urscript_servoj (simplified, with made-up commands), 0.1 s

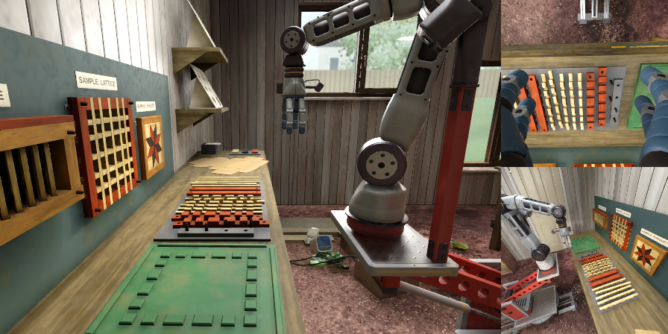R joints 22 -20 127 0 73 -112, 531 -99 1163, 0 0 -100, 0 100 0, 123, tips 18 -70 147, 18 69 147, -18 69 147, -18 -69 147. Torso joints 395. Camera 657 808 1245, 1 -97 -23, -100 -1 0
servoj([0.3842, -0.3507, 2.2212, -0.0002, 1.2719, -1.9551])
rq_move(6)
set_thumb([0.018, -0.070, 0.147])
set_index([0.018, 0.069, 0.147])
set_middle([-0.018, 0.069, 0.147])
set_ring([-0.018, -0.069, 0.147])
set_torso([0.395])

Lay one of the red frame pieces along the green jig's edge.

servoj([0.3689, -0.3308, 2.2448, -0.0001, 1.2277, -1.9397])
rq_move(42)
set_thumb([0.018, -0.060, 0.147])
set_index([0.018, 0.059, 0.147])
set_middle([-0.018, 0.059, 0.147])
set_ring([-0.018, -0.059, 0.147])
